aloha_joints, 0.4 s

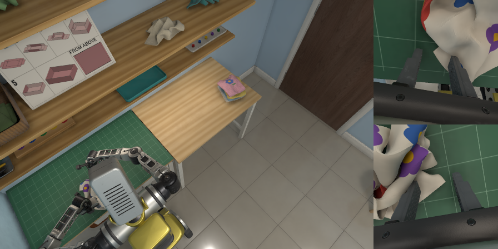R joints 71 -1 -87 45 -87 62 -47, 540 83 785, 1 42 -91, 100 -4 -1, 49. L joints 56 52 -80 119 -116 85 58, 348 186 781, 0 -2 -100, -15 -99 2, 40. Torso joints 375. Base. Camera -280 -73 2303, 38 -32 -86, -68 -73 -3
[0.978, 0.908, -1.389, 2.083, -2.019, 1.475, 1.009, 0.36, 1.241, -0.016, -1.511, 0.786, -1.527, 1.075, -0.823, 0.45, 0.375, 0.000, 0.000, 0.000]

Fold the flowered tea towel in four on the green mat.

[0.966, 0.910, -1.393, 2.069, -2.030, 1.460, 0.997, 0.36, 1.231, -0.045, -1.506, 0.720, -1.520, 1.071, -0.865, 0.45, 0.375, 0.000, 0.000, 0.000]
